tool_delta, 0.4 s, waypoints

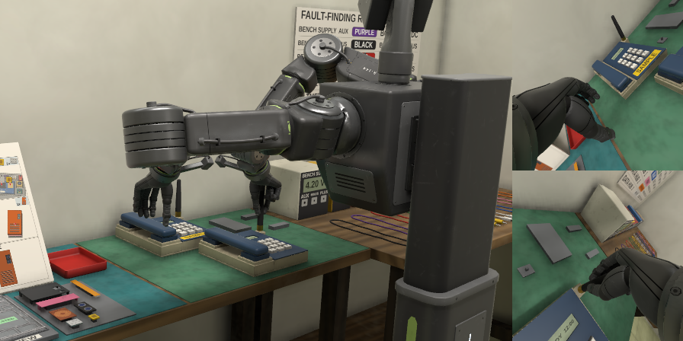R 32 443 1618, 1 100 2, 47 -3 88, 6, tips 14 29 104, 19 46 105, 6 48 105, -9 35 47, -18 35 43. L -191 409 1400, 0 100 0, 56 0 -83, 60, tips 12 -3 105, 17 -75 105, 4 -76 106, -11 -76 102, -22 -76 91. Base. Camera 526, 1 21 98, 100 -5 0

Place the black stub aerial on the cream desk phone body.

R500500500500500483494t500503499i500499500m500498500r500500500l500500500 L500500500500500500501t500500500i500500500m500500500r500500500l500499500 B500500500
